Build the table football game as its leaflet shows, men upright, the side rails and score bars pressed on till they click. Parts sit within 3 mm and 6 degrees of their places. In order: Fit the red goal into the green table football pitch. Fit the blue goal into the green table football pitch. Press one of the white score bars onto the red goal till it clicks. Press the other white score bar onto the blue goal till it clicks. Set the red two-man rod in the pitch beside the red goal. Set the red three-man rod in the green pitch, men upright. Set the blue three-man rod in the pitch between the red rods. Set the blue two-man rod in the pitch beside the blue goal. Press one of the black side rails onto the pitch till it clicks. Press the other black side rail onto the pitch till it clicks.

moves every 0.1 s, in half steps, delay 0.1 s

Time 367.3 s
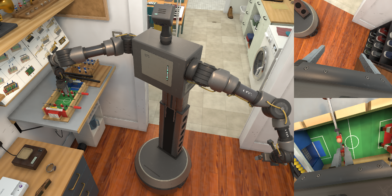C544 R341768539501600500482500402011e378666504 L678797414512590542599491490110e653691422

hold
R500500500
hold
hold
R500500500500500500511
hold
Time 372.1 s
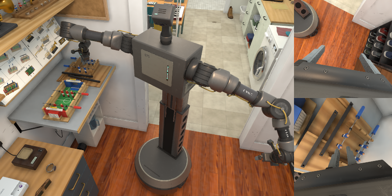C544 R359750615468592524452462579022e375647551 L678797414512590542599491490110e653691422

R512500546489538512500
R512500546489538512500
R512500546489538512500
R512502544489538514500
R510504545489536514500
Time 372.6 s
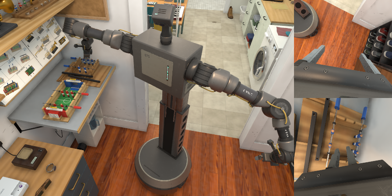C544 R362750627467591526485468594022e377647562 L678797414512590542599491490110e653691423

R509506547489536514500
R507514559490534516500
R505524567490530516500
R499534557493520511500
R492536541
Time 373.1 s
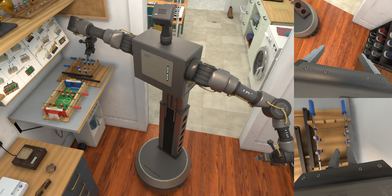C544 R364753640464589527517478596022e381650575 L678797414512590542599491490110e653691423

R491526520
R496512507
hold
R500498498500502500500
hold
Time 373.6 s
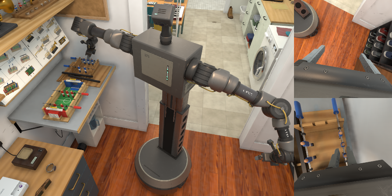C544 R362758646463589527521479595022e383654581 L678797414512590542599491490110e653691423

hold
hold
R490520506
R483540512
R480550516500502500500
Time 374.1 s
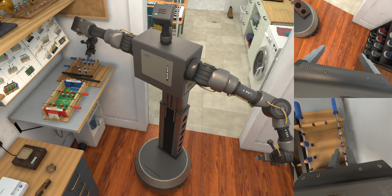C544 R362759646463589528522479595022e384655582 L678797414512590542599491490110e653691423

R480544516
R488530509
R493514504
R498504500
hold
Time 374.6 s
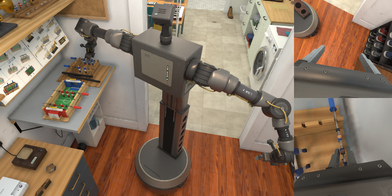C544 R358769649464589528523480595022e387660588 L678797414512590542599491490110e653691423

hold
R500500500500500500478
hold
hold
hold
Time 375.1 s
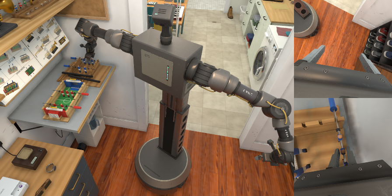C544 R358769649464589528523479595015e387660588 L678797414512590542599491490110e653691423

hold
hold
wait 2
R500474500
R500448500
R499420494
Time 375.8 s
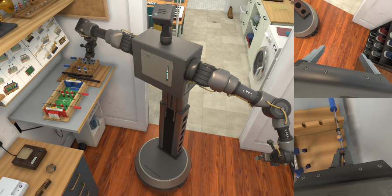C544 R358768649464589528523479595011e387660588 L678797414512590542599491490110e653691423

R498404483498498501500
R494404457496498501500
R489420432496498501500
R483450408496498501500
R480478393494498501500
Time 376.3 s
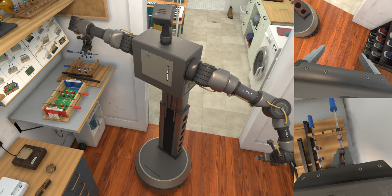C544 R357746642463589526522481596011e381648573 L678797414512590542599491490110e653691423

R480496384494498501500
R482500385494498501500e489464423
R482502385494498501500e493466424
R482500385494500501500
R482500385494500501500
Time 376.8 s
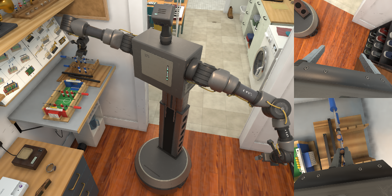C544 R352743613462590521521486597011e377639553 L678797414512590542599491490110e653691422

R482498385494498501500
R480500384496498501500
R480500384496498501500
R482500387494498501500e513480421
R482500385493498503500
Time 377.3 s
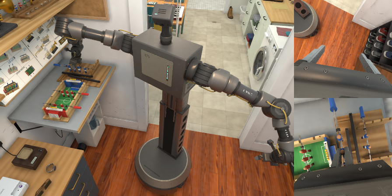C544 R347743584461590517520491598011e377634531 L678797414512590542599491490110e653691423

R482498385493498503500
R482500387494498501500
R480500386494498501500
R480500384e530494419
R482498387496498501500
